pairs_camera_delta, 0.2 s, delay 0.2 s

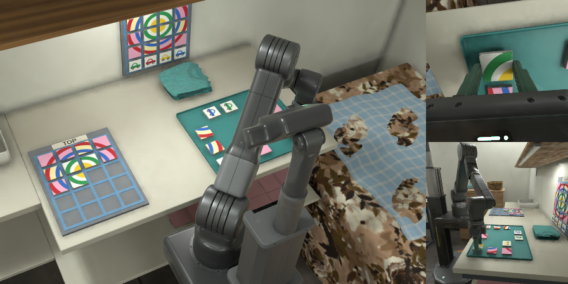R 294 -39 2016, -7 67 74, -89 30 -35, 50. Base. Camera 1473, 7 -67 -74

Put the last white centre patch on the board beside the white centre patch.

position x=-72 y=-11 z=-49 rotation rx=+0.0 ry=-0.1 rz=+0.1 grip=-3 | base forward=+0 left=+0 turn_left=+0.0
